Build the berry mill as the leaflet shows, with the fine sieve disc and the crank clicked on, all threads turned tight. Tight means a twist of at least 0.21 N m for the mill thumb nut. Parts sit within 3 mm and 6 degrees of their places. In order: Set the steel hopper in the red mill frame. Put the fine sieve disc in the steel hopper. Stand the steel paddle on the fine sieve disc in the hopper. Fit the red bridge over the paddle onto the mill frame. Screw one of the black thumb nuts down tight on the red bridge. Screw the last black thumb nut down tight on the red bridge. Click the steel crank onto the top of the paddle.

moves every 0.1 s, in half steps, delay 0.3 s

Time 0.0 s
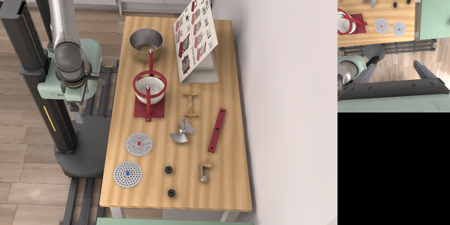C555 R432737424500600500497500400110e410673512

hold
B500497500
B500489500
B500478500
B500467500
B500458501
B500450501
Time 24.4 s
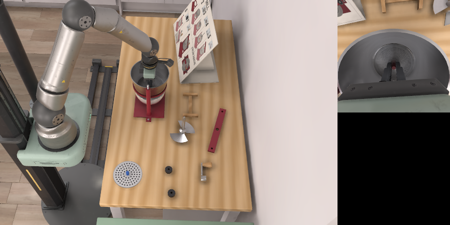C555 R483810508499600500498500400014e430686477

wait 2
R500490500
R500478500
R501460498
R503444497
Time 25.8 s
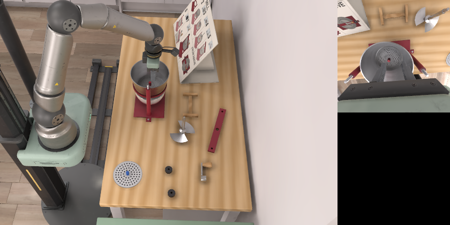C555 R489786501500600501495501400043e422679465

R560502420498504499500
R560510420498504499500
R556520421500504500500e543520499
R554530424500504500503
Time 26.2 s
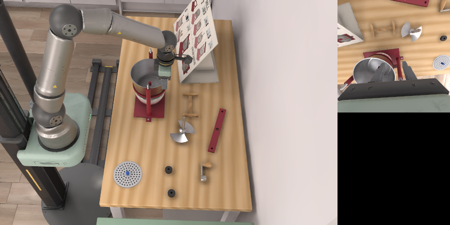C555 R501781484499600501493501400048e426679460

R548542437
R539550448
R525544467499502497500
R513532483
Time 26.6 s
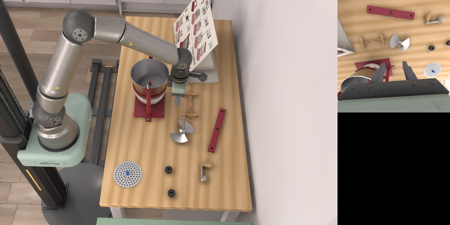C555 R514785467499600500490500400051e435683459

R502516494
R500504500500500500500
hold
hold
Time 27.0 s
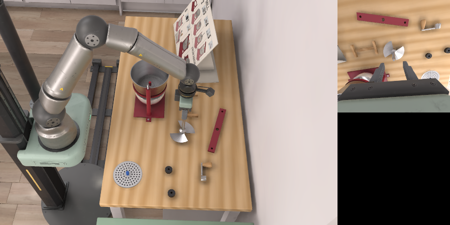C555 R520794459500600500489500401051e443688459

R500508500
R500516500500500500497
R500528500
R499536502
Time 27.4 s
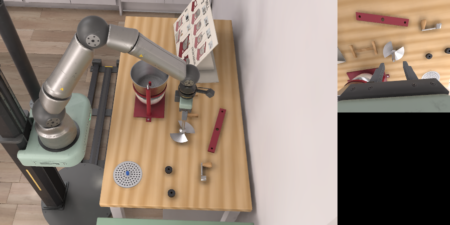C555 R520795459500600500489500401051e444688459

R500542500500500500496
R500542500500500500491
R500542500
R500538500500500500493
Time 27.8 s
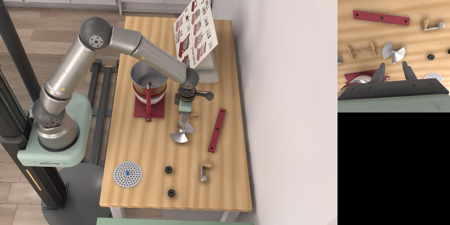C555 R520800459500600500489500401048e446690460

R500532500
R500524500500500500496
R500514500
R500508500
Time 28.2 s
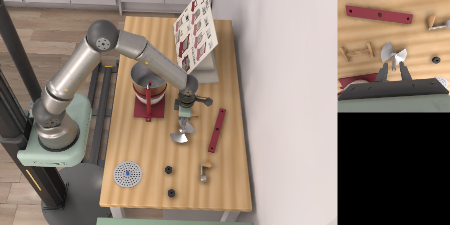C555 R520809459500600500489500401032e451693461

hold
hold
R500498500500500500472
hold
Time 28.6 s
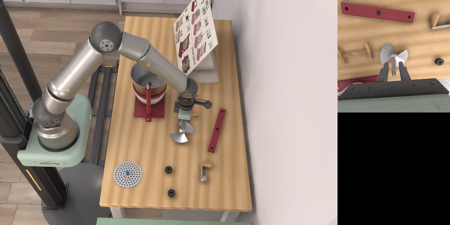C555 R520813459500600500489500401028e452695461

R500500500
hold
hold
hold
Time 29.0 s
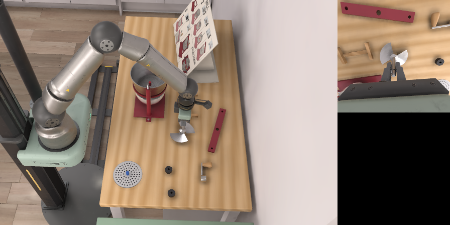C555 R520813459500600500489500401012e452695461

R500492500
R500480500
R501458503500494500500
R502438505500488500500
R503424510500478500500
R503418514500470500500
R505418521500466500500
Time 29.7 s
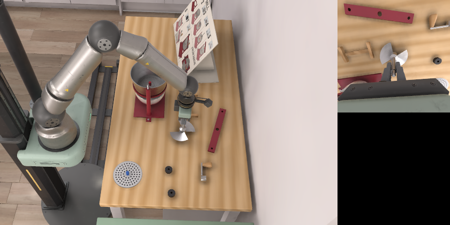C555 R520809459499600500491500400012e450693460

R503420527500464500500
R502424535500462500500
R501426543500462500500
R496432550500464500500
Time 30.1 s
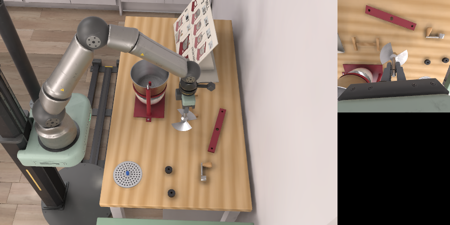C555 R521791462500600500512500401012e443687458

R493436553500464500500
R485442556502464501500
R479446561502464501500
R469452563500462500500
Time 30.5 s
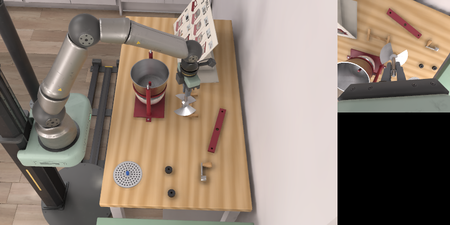C555 R521775471500600499539500408012e438684457

R463462563500462500500
R454468559500464500500
R446476558500464500500
R438484556500464500500
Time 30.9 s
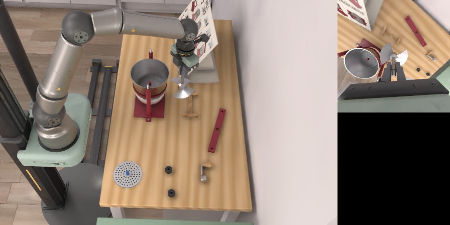C555 R516763484500600500564500423012e433682458

R436496550500464500500
R432506545502462501500
R432518538502462501500
R437534530499466502500
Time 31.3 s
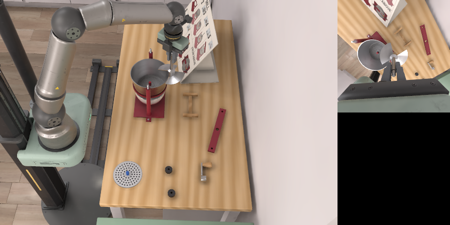C555 R504757497500600500583500444012e426679458

R444548524499468502500
R460558515500476500500
R476558508500486500500
R490544505500492500500
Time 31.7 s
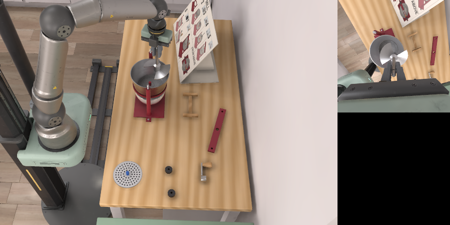C555 R490762506500600500595500470012e419676457

R497526501e502502511
R498512499
hold
hold
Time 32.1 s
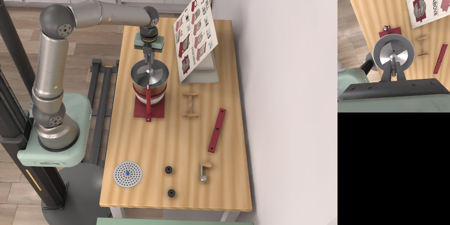C555 R483774508500600500598500483012e419677458

hold
R500506500
R500516500
R500528500
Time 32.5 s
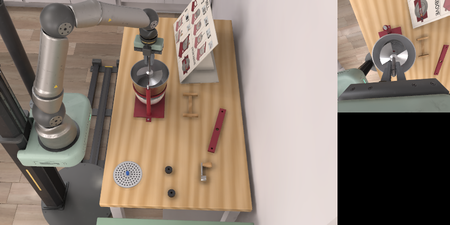C555 R483775508500600500599500483012e419677459

R500534500
R500536500
R501532498
R501526498
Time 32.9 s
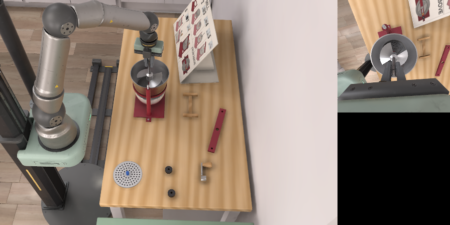C555 R483780508500600500598500483012e420677460

R500522500
R500520500
R500516500
R500510500
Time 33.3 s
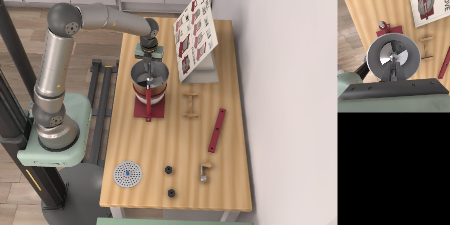C555 R483787508500600500598500483012e423679462

R500506500
hold
hold
R500500500500500500528
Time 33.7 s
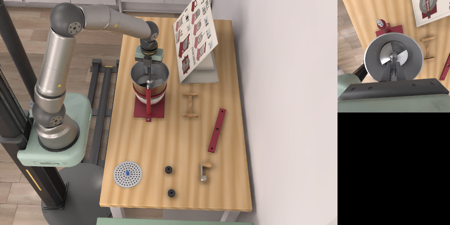C555 R483790508500600500598500483012e424680463

hold
hold
hold
hold
hold
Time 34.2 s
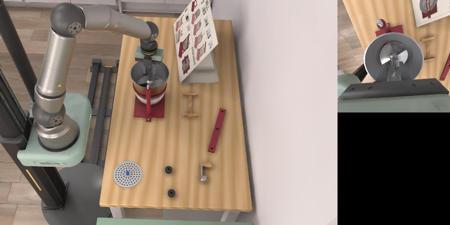C555 R483790508500600500598500483041e425680463

R500490500
R500476500
R501456498
R506442496
R521442484500502500500
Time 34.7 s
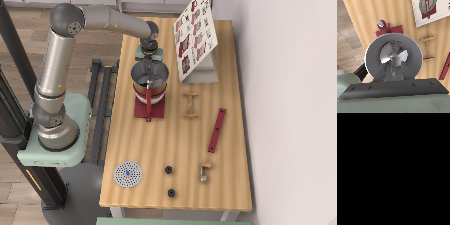C555 R483789508500600500598500483040e424680463

R540452473
R561478459500502500500
R578504448500504500503
R584524442500504500500
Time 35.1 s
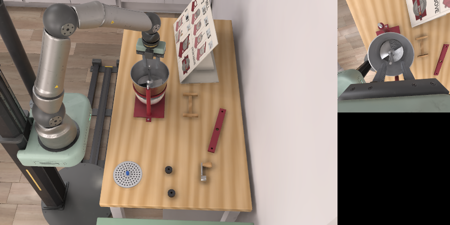C555 R487777506500600500598500482040e421677459

R585534440500504500504
R584540442500504500500
R583544444500504500500
R581548445500504500500
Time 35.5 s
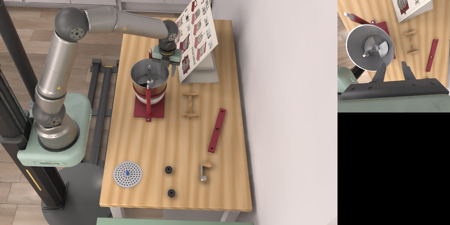C555 R504779494500600500598500479046e428680459

R581550445501506498504
R579552444e565546499
R577552444500504500500
R578554448500504500500
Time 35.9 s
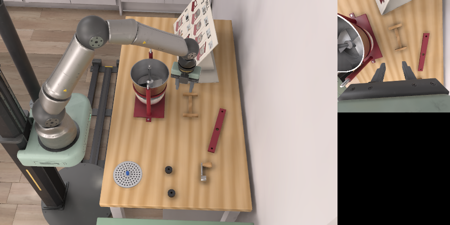C555 R522789482499600500597501476050e443688459

R576558447499504497500
R572564451499504497500
R569568454501504498500
R561572457500504500500
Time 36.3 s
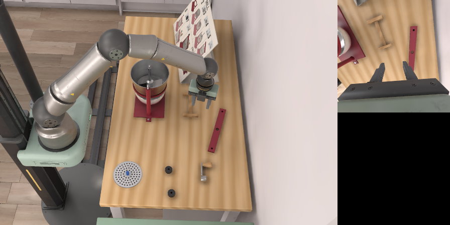C555 R539801470499600500596501473050e459699457

R550570465500504500500
R534558479
R519538488501502498500
R508518497
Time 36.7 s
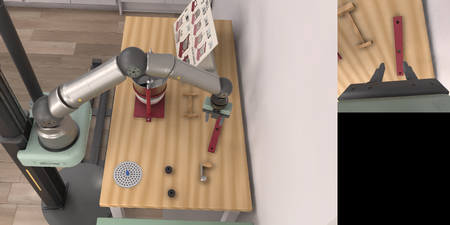C555 R554816460499600500595501470050e472715454

hold
hold
hold
R499508502
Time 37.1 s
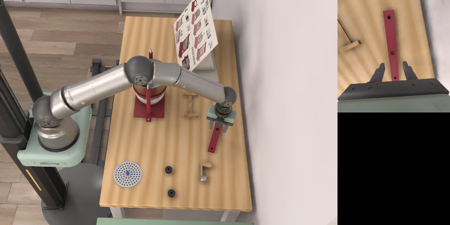C555 R558823457499600500595501469050e478723452

R499518502500500500497
R499532502
R499538502500498500497
R499538502
R500530500
